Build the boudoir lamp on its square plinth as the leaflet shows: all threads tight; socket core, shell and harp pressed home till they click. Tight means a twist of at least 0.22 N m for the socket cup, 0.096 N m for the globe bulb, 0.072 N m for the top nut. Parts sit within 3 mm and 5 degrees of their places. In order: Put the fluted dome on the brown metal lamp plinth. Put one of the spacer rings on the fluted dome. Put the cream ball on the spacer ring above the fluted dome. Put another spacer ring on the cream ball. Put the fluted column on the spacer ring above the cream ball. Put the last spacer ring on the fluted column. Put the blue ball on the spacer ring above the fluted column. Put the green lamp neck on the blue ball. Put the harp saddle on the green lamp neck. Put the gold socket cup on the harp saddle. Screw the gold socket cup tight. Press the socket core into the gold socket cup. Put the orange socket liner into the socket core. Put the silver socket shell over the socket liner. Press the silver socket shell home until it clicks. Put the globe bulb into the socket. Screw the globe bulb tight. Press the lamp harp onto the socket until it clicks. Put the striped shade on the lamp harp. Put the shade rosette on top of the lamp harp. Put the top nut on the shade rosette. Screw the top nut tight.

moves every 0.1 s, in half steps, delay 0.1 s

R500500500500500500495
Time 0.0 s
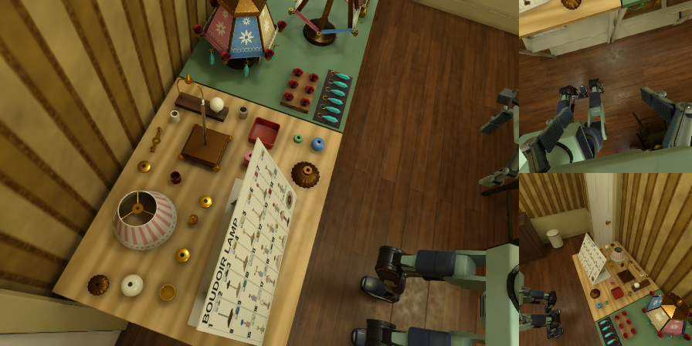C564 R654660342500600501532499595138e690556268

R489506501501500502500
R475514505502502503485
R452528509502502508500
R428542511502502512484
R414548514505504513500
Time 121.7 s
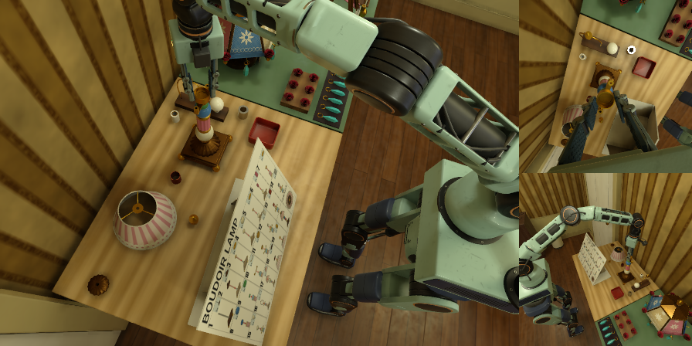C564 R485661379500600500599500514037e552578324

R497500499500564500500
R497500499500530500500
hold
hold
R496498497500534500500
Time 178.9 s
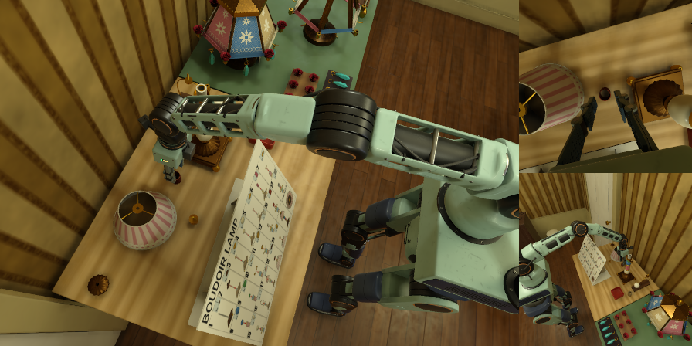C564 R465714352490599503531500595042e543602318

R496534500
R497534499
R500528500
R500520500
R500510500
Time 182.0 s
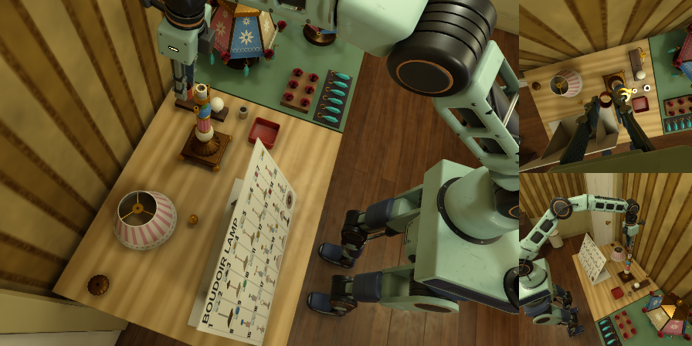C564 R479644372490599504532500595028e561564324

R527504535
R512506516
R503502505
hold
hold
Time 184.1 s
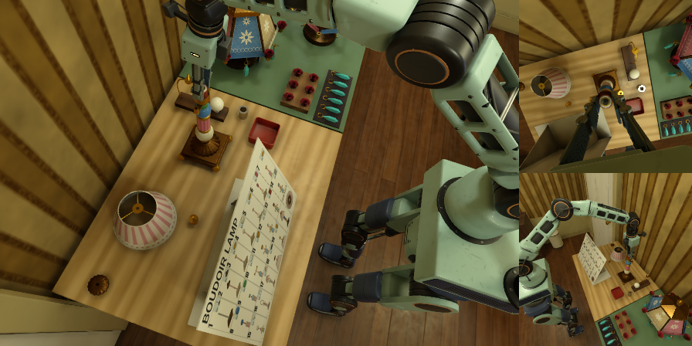C564 R485657379490599504532500595028e561565326

hold
R500500500500500500511
hold
hold
hold
R502490499
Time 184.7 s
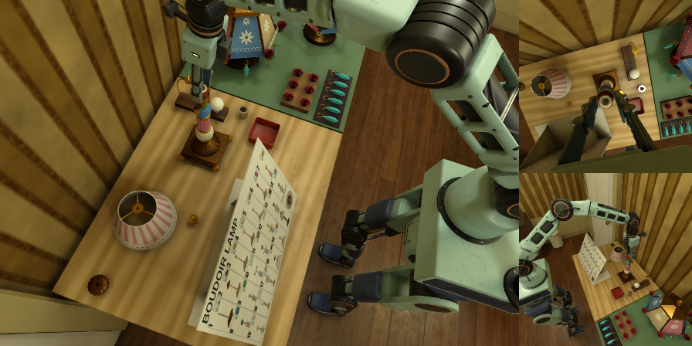C564 R485657379490599504532500595039e561565326

R502474499
R522470494
R556480489
R577510494499502498503
R577546510499504498500
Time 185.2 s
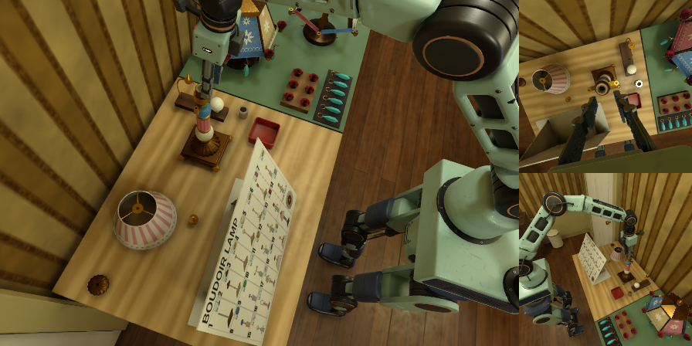C564 R493653378490599504532500595039e565558324

R561574530499504498500
R545584543499504498500
R533588550500506500500
R523590553500506500500
R519588554500506500500
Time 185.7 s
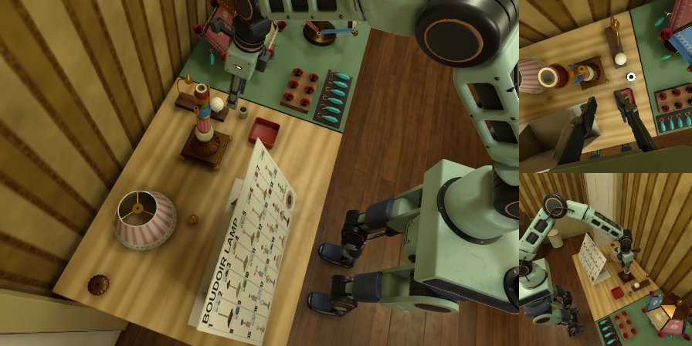C564 R507674388491600504536500593042e567558329

R515590556e473556542
R516590557501504502503
R516590557501506502503
R513584555501506502500
R513582552503506501500
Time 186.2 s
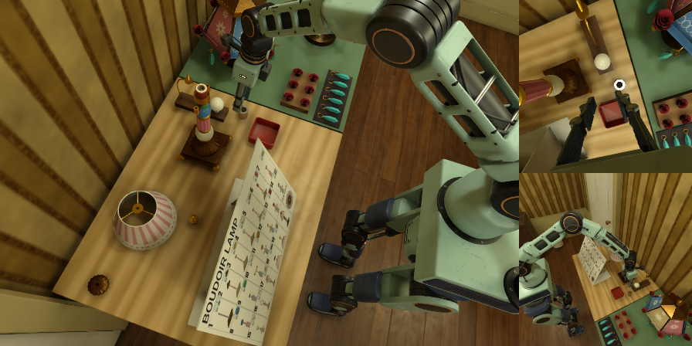C564 R512699403491600504541500591045e561574343

R508568543
R507550533501502502500
R505528520501502502500
R502510508
hold
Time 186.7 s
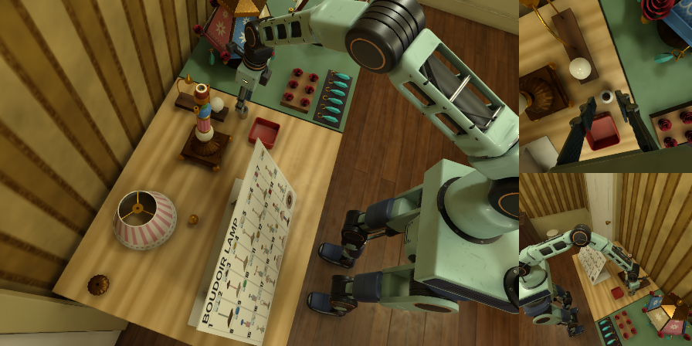C564 R514713412490599505543500590045e560588353

hold
R502512499
R502526499
R502536499
R501536502
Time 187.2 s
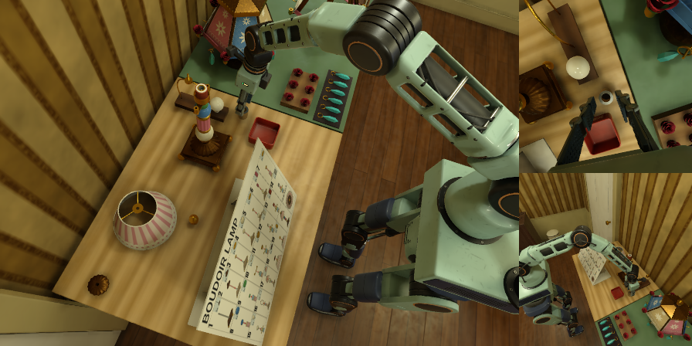C564 R514718412491599505543500590045e559591353

R501530502
R500522500
R500512500
hold
hold
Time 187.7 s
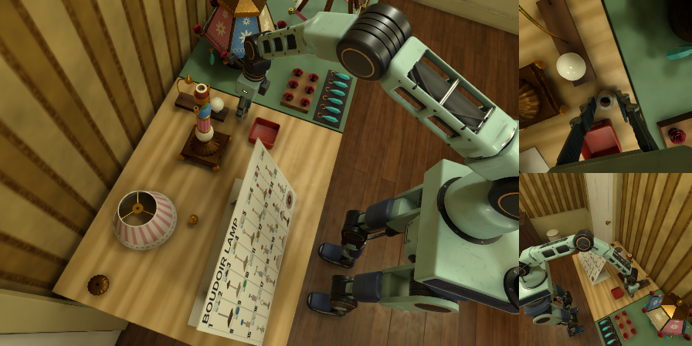C564 R514723412490599505543500590045e559595355

R499500498500500500480
hold
R500500500
hold
hold
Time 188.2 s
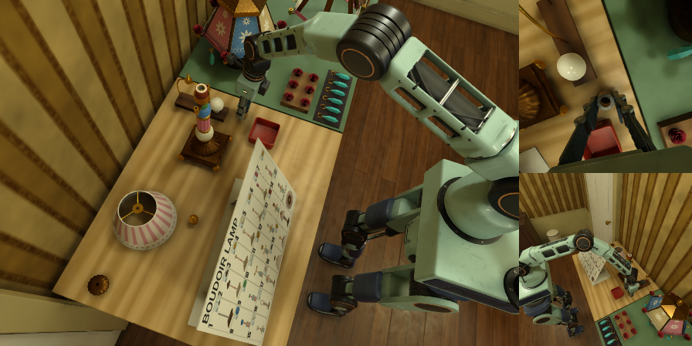C564 R514723412491599505543500590033e559595355

hold
R500500500500500500492
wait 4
R500482500
R499460498
R495434491
R489418485499498498500
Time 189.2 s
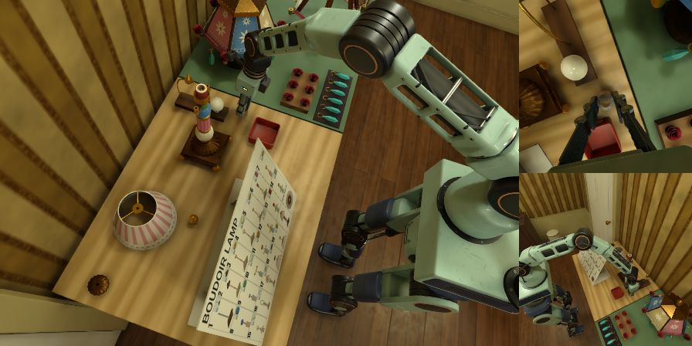C564 R514717412490599505543500590032e560589353

R485406481499496498500
R482404476e506444462
R480404472500496500500e507446459
R477402472500496500500
R477402472499496498500
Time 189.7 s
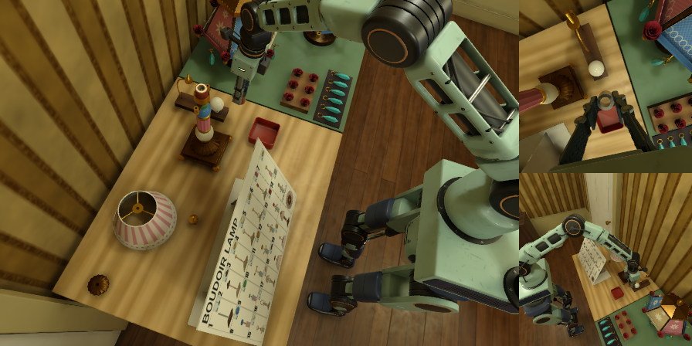C564 R509694407490599505541500591032e562575345

R476402474499496498500
R475404473500496500500
R474404471500496500500
R473404469500496500500
R471406466499496498500
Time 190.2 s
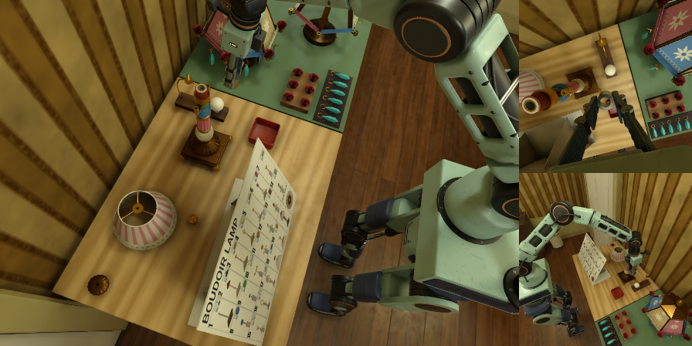C564 R503666399490599505537499593032e566563336

R466412460499496498500
R458422455500494500500
R449442446
R447466443498496501500
R456492454500496500500
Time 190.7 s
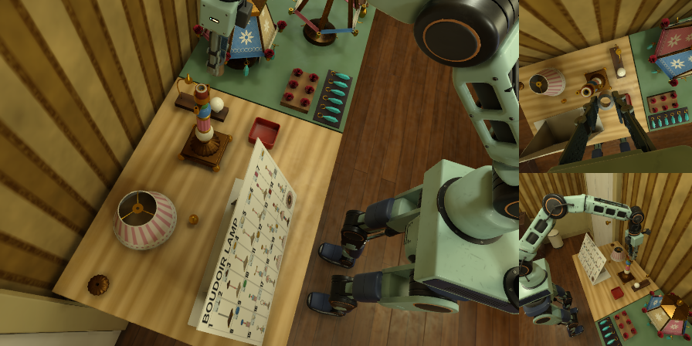C564 R492644387490599504533499594032e567559329

R465504467500496500500
R482506485e488510491
R495502496498500501500
hold
hold
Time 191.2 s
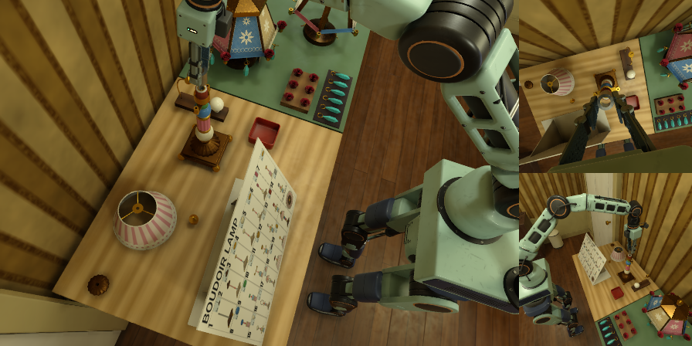C564 R485643379490599504531500595032e563562326

R500512500
R500526500
R500530500
R500528500
R502522499
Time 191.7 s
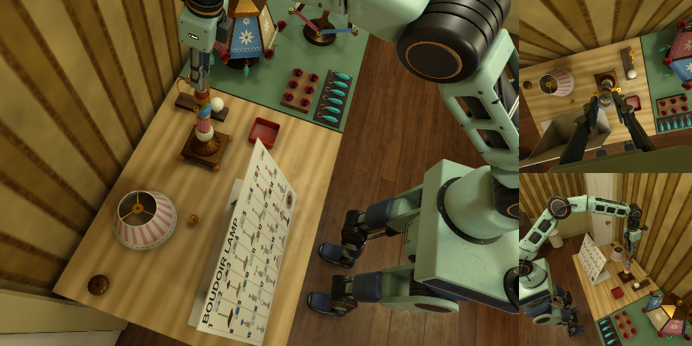C564 R485647379490599503531500595032e563562326

R500514500
R500506500
hold
hold
R500510500
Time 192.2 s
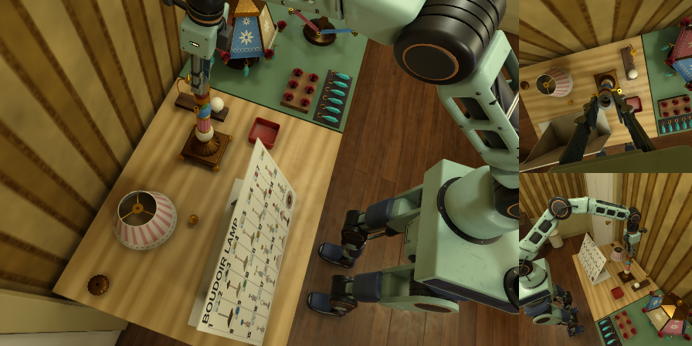C564 R485651379490599503531500595032e562563326

R500520500
R500524500
R500520500
hold
hold
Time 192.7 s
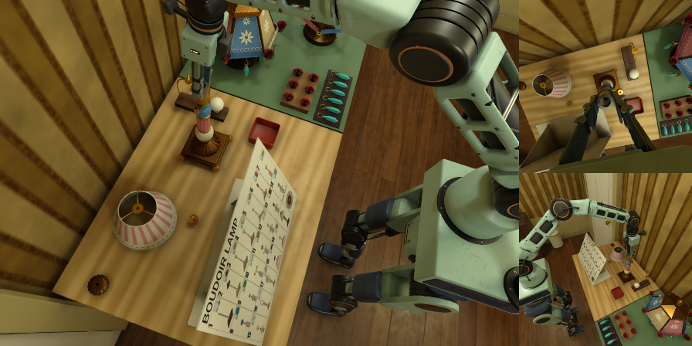C564 R485656379490599503531500595032e561564327

hold
R500500500
R500502500500500500490
R500504500
R500506500
R500508500
R500508500
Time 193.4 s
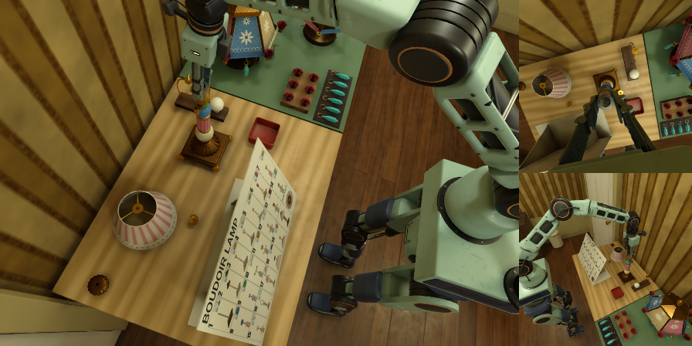C564 R485656379490599503531500595032e561564327

R500508500
R500510500
R500514500
R500518500
R500522500
